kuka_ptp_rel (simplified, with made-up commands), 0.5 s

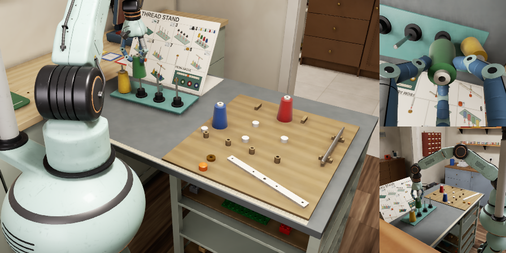R joints -30 45 70 -3 62 -47, 538 311 179, 0 -1 -100, 20 98 -1, 35, tips 0 -26 146, 21 12 146, -23 14 146. Torso joints 317. Base. Camera -457 -629 707, 69 49 -53, 57 -82 -2

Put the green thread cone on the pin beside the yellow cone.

PTP_REL {A1 0.19, A2 3.53, A3 1.47, A4 0.05, A5 -4.99, A6 -0.01}
GRIP(20.7)
